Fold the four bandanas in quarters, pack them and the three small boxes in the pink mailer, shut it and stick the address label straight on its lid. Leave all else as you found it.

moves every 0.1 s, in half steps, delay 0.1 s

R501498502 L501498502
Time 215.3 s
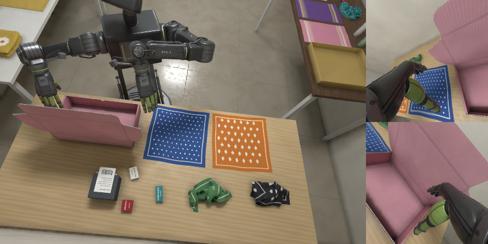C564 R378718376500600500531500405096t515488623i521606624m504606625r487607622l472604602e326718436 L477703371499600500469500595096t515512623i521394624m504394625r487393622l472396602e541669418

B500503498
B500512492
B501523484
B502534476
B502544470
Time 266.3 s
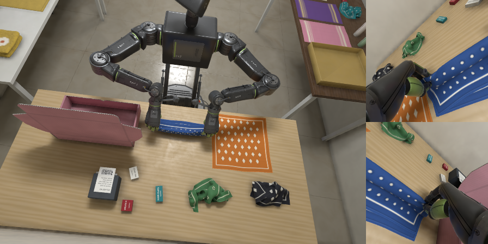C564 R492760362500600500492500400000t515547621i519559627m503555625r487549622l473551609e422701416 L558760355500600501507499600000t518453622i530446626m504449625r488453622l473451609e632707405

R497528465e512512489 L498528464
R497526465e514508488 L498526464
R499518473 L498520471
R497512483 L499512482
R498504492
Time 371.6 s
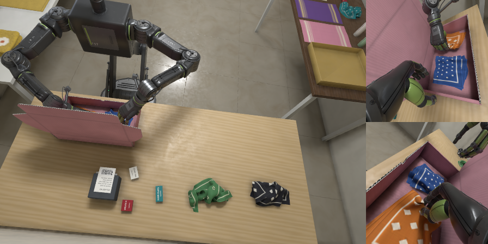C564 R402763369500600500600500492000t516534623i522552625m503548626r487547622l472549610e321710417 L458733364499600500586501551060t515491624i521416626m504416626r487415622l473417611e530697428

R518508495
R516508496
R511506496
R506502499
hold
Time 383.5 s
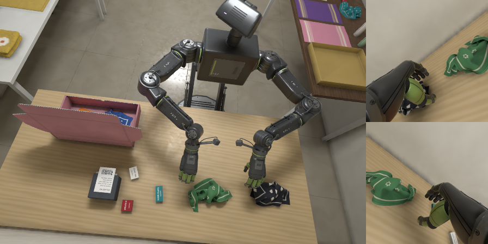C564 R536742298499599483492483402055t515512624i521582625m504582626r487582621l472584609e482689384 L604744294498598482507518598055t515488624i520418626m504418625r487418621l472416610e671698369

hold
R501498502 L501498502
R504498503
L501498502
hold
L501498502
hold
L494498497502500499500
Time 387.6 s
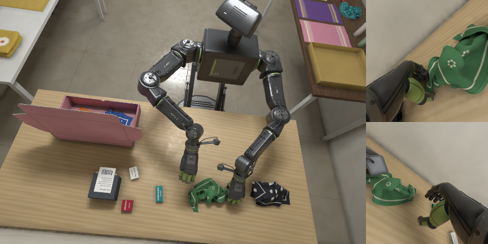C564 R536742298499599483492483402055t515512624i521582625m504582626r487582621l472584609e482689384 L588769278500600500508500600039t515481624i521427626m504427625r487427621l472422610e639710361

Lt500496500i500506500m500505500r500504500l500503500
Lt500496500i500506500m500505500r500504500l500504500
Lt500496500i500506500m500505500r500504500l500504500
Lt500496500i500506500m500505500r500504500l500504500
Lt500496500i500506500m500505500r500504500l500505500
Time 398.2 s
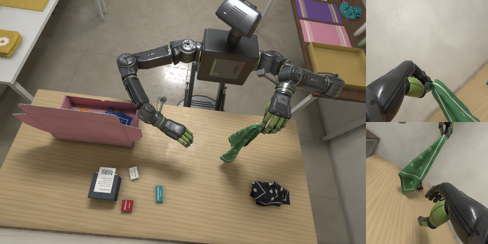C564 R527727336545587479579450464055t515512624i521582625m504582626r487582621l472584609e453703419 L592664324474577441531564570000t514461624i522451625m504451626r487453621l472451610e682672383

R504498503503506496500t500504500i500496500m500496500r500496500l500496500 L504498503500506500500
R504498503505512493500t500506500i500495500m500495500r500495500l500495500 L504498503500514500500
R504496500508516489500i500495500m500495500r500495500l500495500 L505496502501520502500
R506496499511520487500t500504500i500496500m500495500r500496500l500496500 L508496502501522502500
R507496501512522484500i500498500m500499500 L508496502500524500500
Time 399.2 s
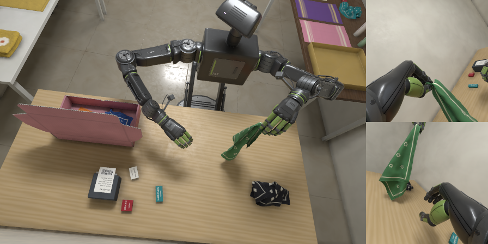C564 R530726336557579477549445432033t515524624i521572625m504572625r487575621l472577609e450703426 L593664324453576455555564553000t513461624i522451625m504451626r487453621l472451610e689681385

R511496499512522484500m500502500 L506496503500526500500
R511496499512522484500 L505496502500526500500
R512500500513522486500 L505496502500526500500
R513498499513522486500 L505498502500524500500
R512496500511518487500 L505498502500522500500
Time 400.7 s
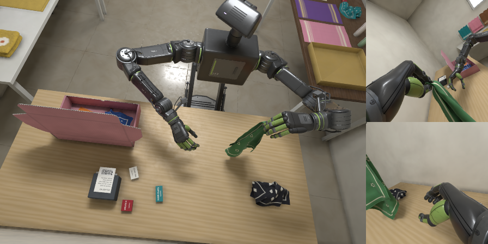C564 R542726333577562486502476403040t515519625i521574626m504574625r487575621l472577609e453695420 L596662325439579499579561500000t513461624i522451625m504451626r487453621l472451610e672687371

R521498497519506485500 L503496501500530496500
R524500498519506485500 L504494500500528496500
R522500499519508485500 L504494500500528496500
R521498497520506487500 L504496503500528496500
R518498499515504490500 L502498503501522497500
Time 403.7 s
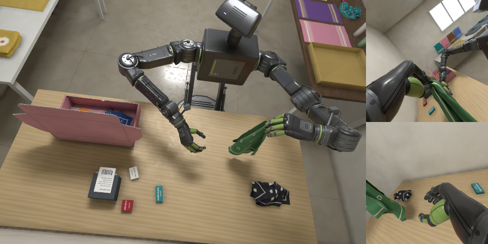C564 R549726332586550493492500400040t515519625i521574626m504574625r487575621l472577609e455695414 L597662326446582519577557473000t513460624i522451625m504451626r487453621l472451610e652677367

hold
hold
hold
hold
hold
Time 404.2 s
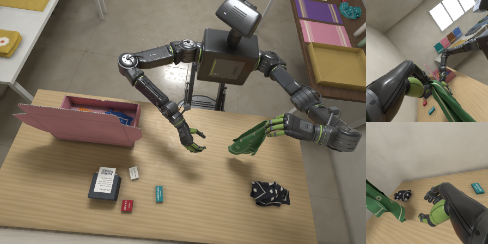C564 R549726332586550493492500400040t515519625i521574626m504574625r487575621l472577609e455695414 L597662326446582519577557473000t513460624i522451625m504451626r487453621l472451610e652677367

hold
hold
hold
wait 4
R515496506
R528496510499500498500
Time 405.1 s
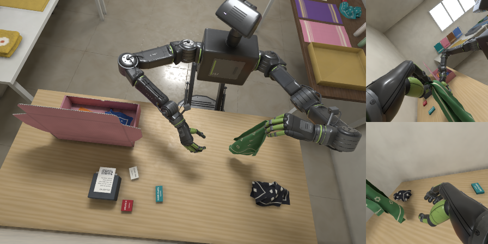C564 R549726332586550493492500400040t515519625i521574626m504574625r487575621l472577609e456696413 L597662326446582519577557473000t513460624i522451625m504451626r487453621l472451610e652677367

R542498513
R550498516501500497500
R554498516
R555496517499500498500
R554496518499500498500
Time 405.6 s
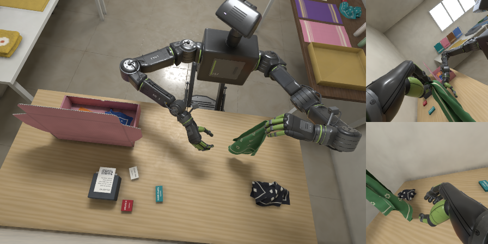C564 R562726336587549493492500400040t515519625i521574626m504574625r487575621l472577609e459701406 L597662326446582519577557473000t513460624i522451625m504451626r487453621l472451610e652677367

R551496517501500497500
R541496512e518510474
R528496510499500498500e513504482
R515498506 Le501498502
R505498504
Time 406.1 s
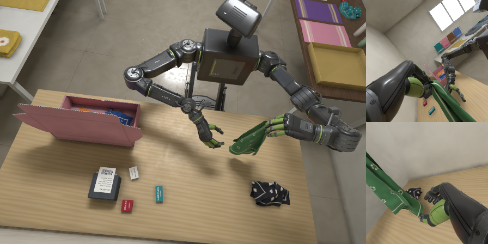C564 R572725339588547493492500400040t515519625i521574626m504574625r487575621l472577609e463704400 L597662326446582519577557473000t513460624i522451625m504451626r487453621l472451610e652677367

hold
hold
hold
hold
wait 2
R510500501499500494500
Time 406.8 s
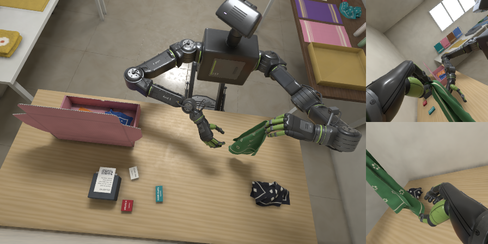C564 R572725339588547493492500400040t515519625i521574626m504574625r487575621l472577609e463704400 L597662326446582519577557473000t513460624i522451625m504451626r487453621l472451610e652677367

R520502503499500487500
R529504502498500480500
R535504501497500474500
R538504502497500474500
R538502502496500477500
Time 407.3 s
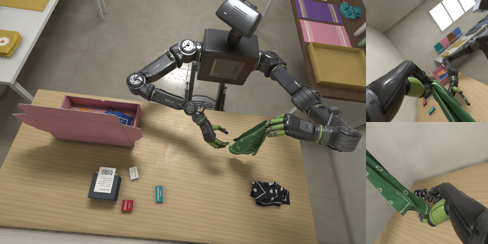C564 R579726339595532493493500400040t515519625i521574626m504574625r487575621l472577609e467718398 L597662326446582519577557473000t513460624i522451625m504451626r487453621l472451610e652677367

R539502501498500480500
R538502499499500487500
R530500500500502491500
R522500502499502494500
R511498503
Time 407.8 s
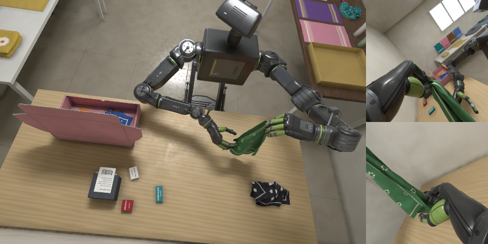C564 R588726338598518492492500400040t515519625i521574626m504574625r487575621l472577609e475730395 L597662326446582519577557473000t513460624i522451625m504451626r487453621l472451610e652677367

hold
hold
hold
hold
hold
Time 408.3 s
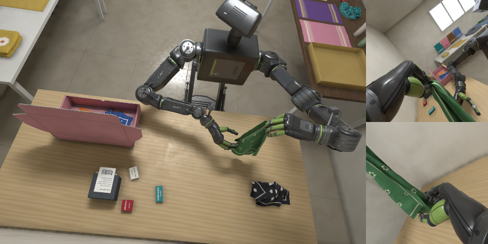C564 R589726338598517492492500400040t515519625i521574626m504574625r487575621l472577609e475731395 L597662326446582519577557473000t513460624i522451625m504451626r487453621l472451610e652677367

hold
hold
hold
hold
hold
hold
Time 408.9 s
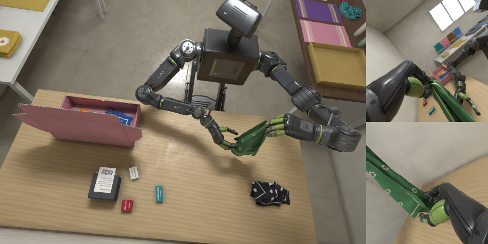C564 R589726338598517492492500400040t515519625i521574626m504574625r487575621l472577609e475731395 L597662326446582519577557473000t513460624i522451625m504451626r487453621l472451610e652677367

hold
hold
hold
hold
hold
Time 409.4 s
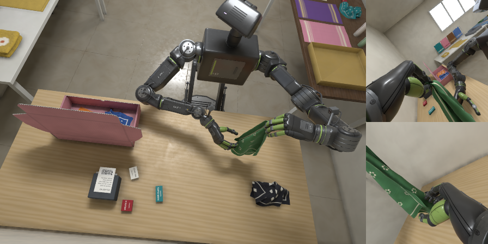C564 R589726338598517492492500400040t515519625i521574626m504574625r487575621l472577609e475731395 L597662326446582519577557473000t513460624i522451625m504451626r487453621l472451610e652677367

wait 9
R501498502
R504498503
R508496502
R511496503
R512496505
R513496507e507496492
R512496509
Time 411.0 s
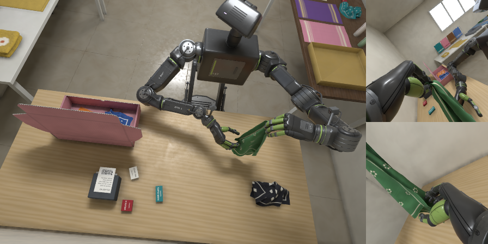C564 R592725339598517492492500400040t515519625i521574626m504574625r487575621l472577609e477731393 L597662326446582519577557473000t513460624i522451625m504451626r487453621l472451610e652677367

R511496512
R511498512
R509498511
R505498509
hold
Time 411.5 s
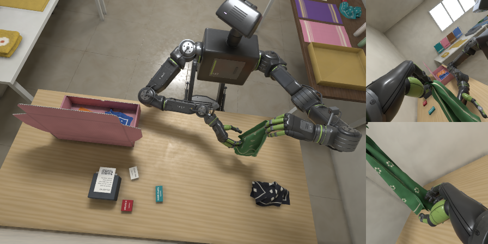C564 R594725341598517492492500400040t515519625i521574626m504574625r487575621l472577609e479732393 L597662326446582519577557473000t513460624i522451625m504451626r487453621l472451610e652677367

hold
hold
hold
hold
hold
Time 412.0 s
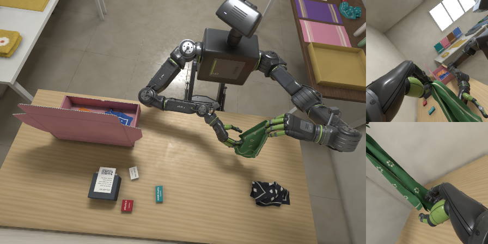C564 R594725341598517492492500400040t515519625i521574626m504574625r487575621l472577609e479732393 L597662326446582519577557473000t513460624i522451625m504451626r487453621l472451610e652677367

hold
hold
hold
R504496503t500506500i500494500m500495500r500495500l500495500
R505496502
R507496501t500506500i500493500m500495500r500495500l500495500
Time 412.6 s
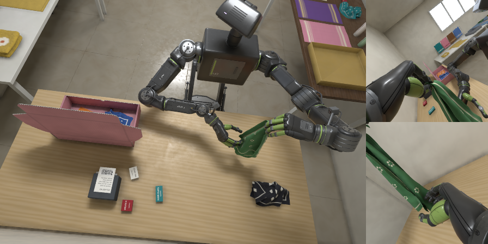C564 R595725341598517492492500400038t515520625i521573626m504573625r487574621l472576609e479732392 L597662326446582519577557473000t513460624i522451625m504451626r487453621l472451610e652677367

R507496501t500505500i500493500m500495500r500495500l500495500
R507496501t500505500i500494500m500495500r500495500l500495500
R505494502t500505500i500493500m500495500r500495500l500495500
R505494502t499505500i500493500m500495500r500495500l500495500
R505496502t499505500i500493500m500495500r500495500l500495500
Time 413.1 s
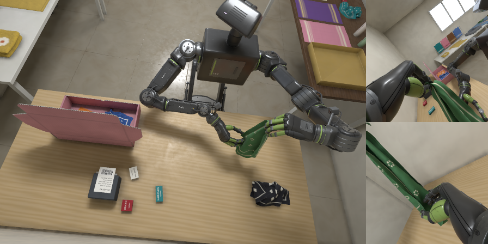C564 R597724341598517492492500400019t516529625i521562626m504565625r487565621l472567609e481732391 L597662326446582519577557473000t513460624i522451625m504451626r487453621l472451610e652677367

R504498500t500505500i500493500m500495500r500495500l501495500
Rt500506500i500493500m500495500r500495500l501495500
Rt500506500i500493499m500495500r500495500l500495500
Rt500506500i500492498m500495500r500495500l500495500
Rt500506500m500495500r500495500l500495500
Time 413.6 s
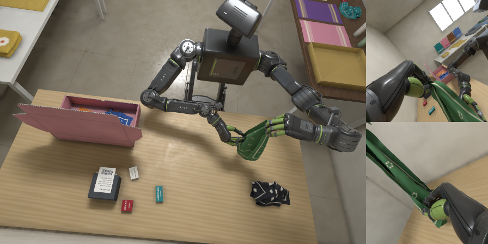C564 R597724341598517492492500400001t515538625i521551626m504556626r487557622l472559609e481732390 L597662326446582519577557473000t513460624i522451625m504451626r487453621l472451610e652677367

Rt500508499m500495499r500495500l500495500
Rt500508499m500494500r500495500l500495500
Rt501504499i500498500m500495500r500495500l500495500
Rm500494499r500495500l500496500
Rt502517494i499491496m500497497
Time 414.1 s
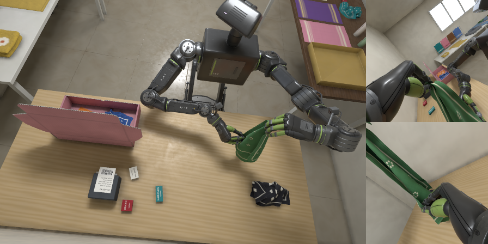C564 R597724341598517492492500400000t514538626i521550626m504550626r487549622l472551609e481732390 L597662326446582519577557473000t513460624i522451625m504451626r487453621l472451610e652677367

Rt504530488i498485494m500495496
Rt505539482i497480491m501492495
hold
hold
hold
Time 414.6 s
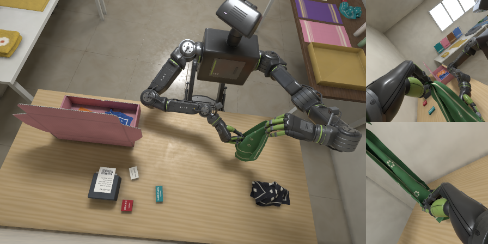C564 R597724341598517492492500400000t514543625i522550625m505551626r487547622l472549609e481732390 L597662326446582519577557473000t513460624i522451625m504451626r487453621l472451610e652677367

hold
hold
hold
hold
R499498503
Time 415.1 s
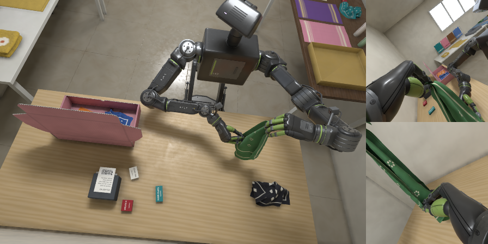C564 R597724341598517492492500400000t514543625i522550625m505551626r487547622l472549609e481732390 L597662326446582519577557473000t513460624i522451625m504451626r487453621l472451610e652677367

R493496504500500504500 L500500504500494500500
R486494503499500507500 L503502505499486498500
R481494503500502512500 L506504506499478498500
R476492502500504516500 L505502509499472498500
R472488504500504516500 L506504510500470496500
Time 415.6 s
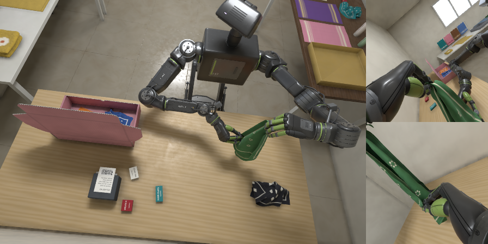C564 R595724341597523491491499400000t514543625i522550625m505551626r487547622l472549609e479728391 L598662326445583514580556481000t513460624i522451625m504451626r487453621l472451610e660681368

R470488503500504516500 L506504510500470496500
R470488503500502516500e479448503 L505506509499470498500
R470486503501502518500 L504506507499470498500
R470484503501504518500 L505506509501470497500e548502528
R470484503500504516500 L505506509501470497500
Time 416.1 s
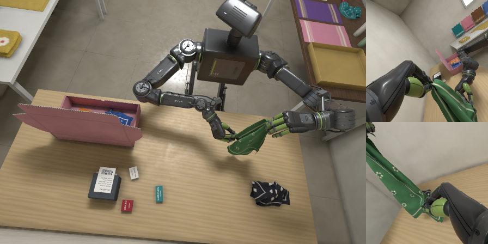C564 R586721341591539488488498401000t514543625i522550625m505551626r487547622l472549609e472713392 L599665327447585496584553507000t513460624i522451625m504451626r487453621l472451610e677685375

R469482501500504516500 L505506509498470497500
R469482501501502518500 L503506510498470497500
R467482502499502519500 L505506509501470497500
R467482502499504519500 L505506509503470496500
R465478503498504522500 L505508509503470496500
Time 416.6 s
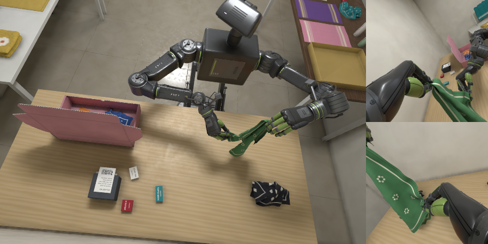C564 R577718341583554485486495401000t514543625i522550625m505551626r487547622l472549609e468703395 L601667328453586482580550531000t513460624i522451625m504451626r487453621l472451610e687684382

R465474503497504524500 L505510509501470497500
R462472501497504524500e493450516 L505510509503470496500
R462470501497504524500 L505510509503470496500e514482522
R462468501497504524500 L505510509502470495500
R462466501497504524500 L505510509503470496500
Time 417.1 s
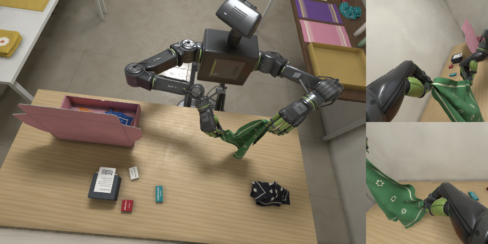C564 R566712341568570481484489402000t514543625i522550625m505551626r487547622l472549609e465690400 L603670330462588472570547554000t513460624i522451625m504451626r487453621l472451610e692681388

R463466503497506524500 L504512507503470496500
R464464502497506524500 L504512507503470496500
R466464501497504524500 L505512509503470496500
R470464500498504526500 L505510509503470496500
R473462501497504527500 L504508507503470498500
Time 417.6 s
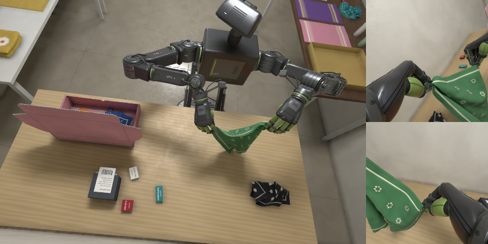C564 R557705341551582476483483403000t514544625i522550625m505551626r487547622l472549609e465684402 L604674331473590466555544572000t514460624i522450625m504451626r487453621l472451610e692678390

R473458501494502531500 L503510505503470498500
R473456501494502531500 L503510505505470497500
R475456500496502530500 L504510507505470497500
R476454502496502530500 L504508507503470498500e482474496
R476450502493502529500 L503508505503472498500e483472498
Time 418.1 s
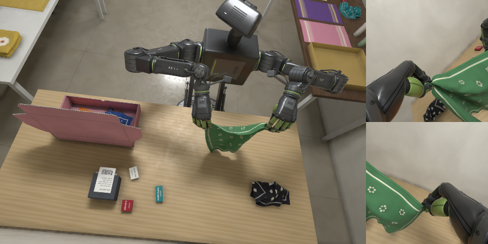C564 R548694340526592472486475404000t514544625i522550625m505551626r487547622l472549609e468674403 L606677332485592464533539586000t514460624i522450626m504451626r487453621l472451610e689673389

R478450501493502529500 L503510505505472497500e477476492
R479450500494502531500 L503510505505472497500
R486460499497502523500 L502506503503478498500
R491472500497502515500 L502504503502484499500
R495486503
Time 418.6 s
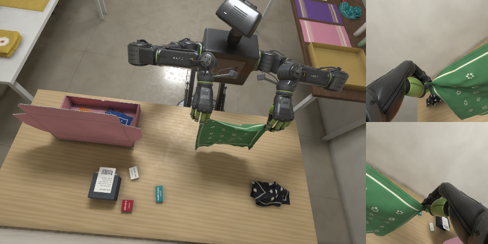C564 R541681339500594467493467406000t514544625i522550625m505551626r487547622l472549609e473665404 L607680333496594465509535593000t514460624i522450626m504452626r487453621l472451610e683666387

hold
hold
hold
L499498503500498500500
hold
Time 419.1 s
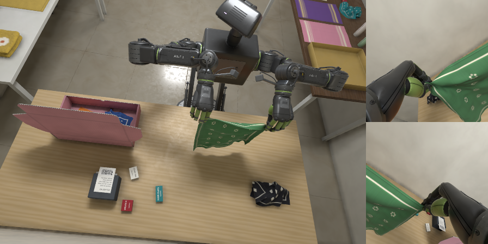C564 R541680339498594466493466406000t514544625i522550625m505551626r487547622l472549609e473664404 L607681333497594465507535593000t514460624i522450626m504452626r487453621l472451610e683666387

hold
hold
hold
hold
hold
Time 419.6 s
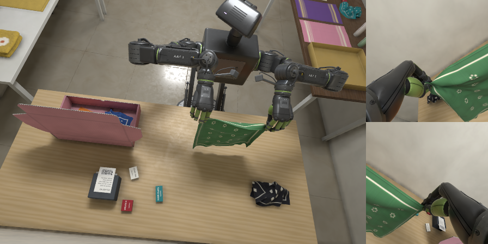C564 R541681339498594466493466406000t514544625i522550625m505551626r487547622l472549609e473664404 L607681333497594465507535594000t514460624i522450626m504452626r487453621l472451610e682666387

hold
hold
hold
R501496502
hold
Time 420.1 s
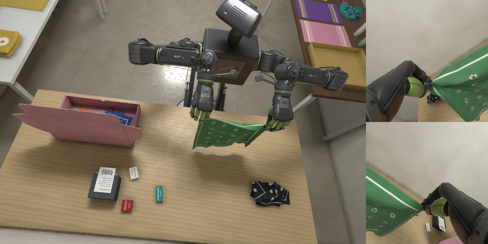C564 R541681339498594466493466406000t514544625i522550625m505551626r487547622l472549609e473664404 L607681333497594465507535594000t514460624i522450626m504452626r487453621l472451610e682666387

hold
hold
hold
hold
hold
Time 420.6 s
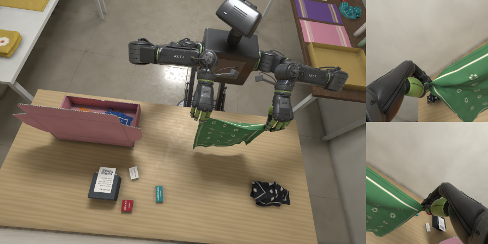C564 R541680339498594466493466406000t514544625i522550625m505551626r487547622l472549609e473664404 L607681333497594465507535594000t514460624i522450626m504452626r487453621l472451610e682666387

hold
hold
hold
hold
hold
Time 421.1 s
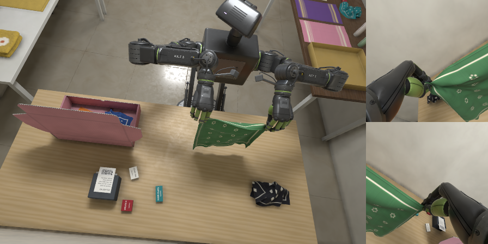C564 R541680339498594466493466406000t514544625i522550625m505551626r487547622l472549609e473664404 L607681333497594465507535594000t514460624i522450626m504452626r487453621l472451610e682666387

hold
R496498518e495494512 L507498517
R493500536 L514498533
R492498552498500501500 L517496550502500499500
R493498561 L519498558
R496500566 L516500562
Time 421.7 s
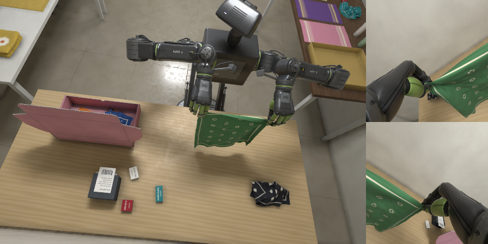C564 R539681349498594465493465407000t514544625i522550625m505551626r487547622l472549609e470664409 L610681342497594466507534594000t514460624i522450626m504452626r487453621l472451610e686666391

R497502565 L513502564e518492524
R502510570498500501500 L511510569497500499500e517490527
R502518570497500502500 L508518569
R500528550 L507528549
R501538522504502500500e496504505 L505538522
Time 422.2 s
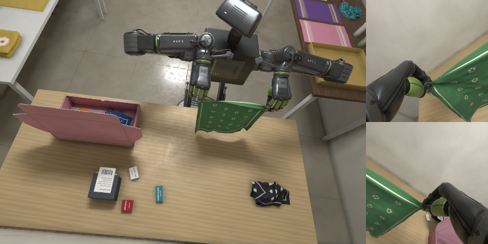C564 R539684365497593463494463407000t514544625i522550625m505551626r487547622l472549609e467663413 L612684358497593464507536593000t514460624i522450626m504452626r487453621l472451610e690664396

R498550492509502500500e496514493 L503550494508498498500
R496560472512500500500e496524484 L502562474512500498500
R494560464512500500500 L498560464512500500500
R493556463509500500500 L500556463509500500500
R492552461507500501500 L499552462509500500500
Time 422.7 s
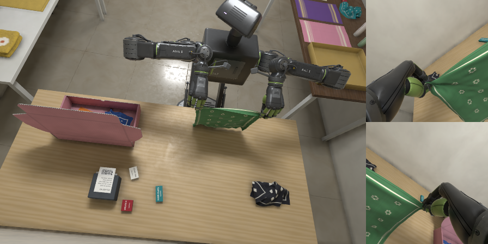C564 R539698361497595470493470405000t514544625i522550626m505552626r487547622l472549609e466667411 L612698354498596471507529595000t514460624i522450626m504452626r487453621l472451610e691670393

R493550458507500501500 L500550459509500500500
R493548454507502501500 L500548454506500499500
R493548451506502499500 L501548452506500499500e497520486
R491546450506500499500t505533483 L501546452506498499500
R492546452507500501500 L499544453504498500500
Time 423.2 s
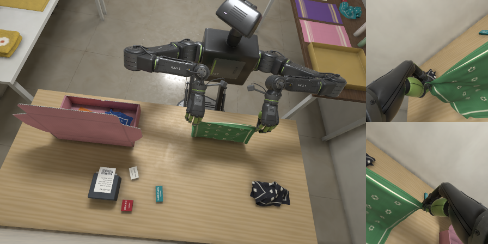C564 R538712350498597477493477403000t514544625i522550626m505552626r487547622l472549609e466674405 L611712343498598478507522597000t514460624i522450626m504451626r487453621l472451610e690677388

R492546452 L499546453504500500500
R492544452e505522484 L501544452
R491542450501500502500e506516485 L500542450
R491542450 L500542450502500499500
R490542449502502499500 L501542449
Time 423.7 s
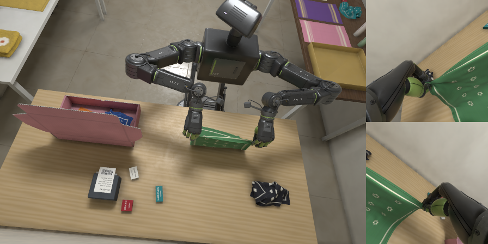C564 R537724336498598480493480402000t514544625i522550626m505552626r487547622l472549609e468680400 L610724329499598481507519598000t514460624i522450626m504451626r487453621l472451610e687683383

R490540449 L500540447
R490538446501500502500 L500540447500500500500
R490538446501500502500 L502538446
R490536446 L501536444e481514483
R489534447 L501534444
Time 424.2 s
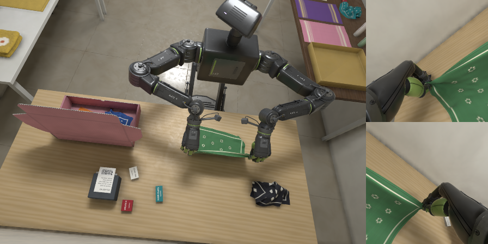C564 R536736320499598482493482402000t514544625i522550626m505552626r487547622l472549609e472687393 L609736314499598483508518598000t514459624i522450626m504451626r487453621l472451610e682690377

R488532445497500502500e520518478 L501532444
R490532444e519514480 L503532443
R489532442 L502532442497498499500
R489528442497502502500 L502530442496498500500
R488526441 L501526440
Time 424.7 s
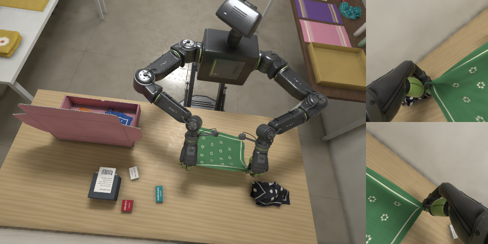C564 R535744305498598481493481402000t514544625i522550626m505552626r487547622l472549609e478692387 L608744298498598481507519598000t514459624i522450626m504451626r487453621l472451610e675695372

R489526442 L502526442497500499500
R488520454497500502500 L503520452e473510485
R490512469 L505514468497500499500
R491506484 L505504484
hold
